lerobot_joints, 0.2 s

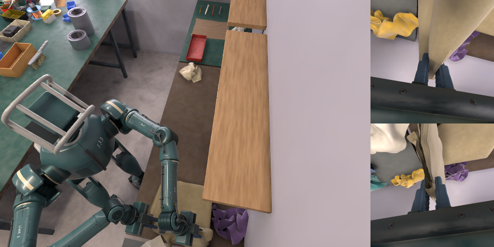R joints 110 31 -101 114 -109 63 62, 494 -22 997, 56 27 -79, -48 88 -3, 12. L joints 109 4 -111 59 84 -77 84, 654 64 995, 48 23 -85, -48 88 -3, 12. Torso joints 328. Base. Camera 647 -13 1929, -33 41 -85, 78 63 0
{"right_j1.pos": 109.6, "right_j2.pos": 30.7, "right_j3.pos": -100.6, "right_j4.pos": 114.2, "right_j5.pos": -109.3, "right_j6.pos": 63.3, "right_j7.pos": 62.1, "right_grip.pos": 11, "left_j1.pos": 108.7, "left_j2.pos": 4.3, "left_j3.pos": -111.1, "left_j4.pos": 59.0, "left_j5.pos": 84.2, "left_j6.pos": -76.9, "left_j7.pos": 84.2, "left_grip.pos": 11, "t1.pos": 327.5, "forward.pos": 0.0, "left.pos": 0.0, "turn_left.pos": 0.0}

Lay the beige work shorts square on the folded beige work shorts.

{"right_j1.pos": 108.3, "right_j2.pos": 27.3, "right_j3.pos": -101.4, "right_j4.pos": 114.7, "right_j5.pos": -113.0, "right_j6.pos": 64.4, "right_j7.pos": 66.4, "right_grip.pos": 0, "left_j1.pos": 108.6, "left_j2.pos": 8.8, "left_j3.pos": -111.6, "left_j4.pos": 65.8, "left_j5.pos": 82.6, "left_j6.pos": -75.2, "left_j7.pos": 87.5, "left_grip.pos": 0, "t1.pos": 327.5, "forward.pos": -0.1, "left.pos": 0.0, "turn_left.pos": 0.0}
